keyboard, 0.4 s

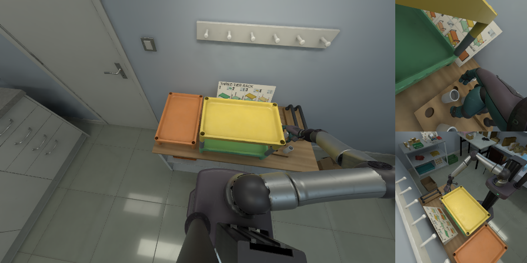R 594 825 417, 0 100 0, -21 0 98, 66, tips 15 6 124, 23 87 126, 6 88 125, -10 40 66, -21 39 59. Base. Camera 958, 0 87 48, 100 0 0

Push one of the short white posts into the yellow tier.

> d1 f24 w1 x11 thumb 0 7 0 index 0 -5 0 middle 0 -7 0
